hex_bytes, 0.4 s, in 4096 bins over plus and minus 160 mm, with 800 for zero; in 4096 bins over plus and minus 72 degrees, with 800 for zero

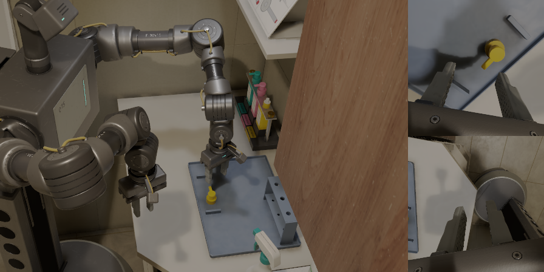R -93 1053 875, 0 100 0, -83 0 -56, 28. L 115 1233 1178, 0 100 1, -77 0 -63, 54. Base. Camera 1327, 4 67 74, 100 -6 0

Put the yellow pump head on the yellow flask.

800800800800800800BFB8D89368FD8008088AA81A800800800
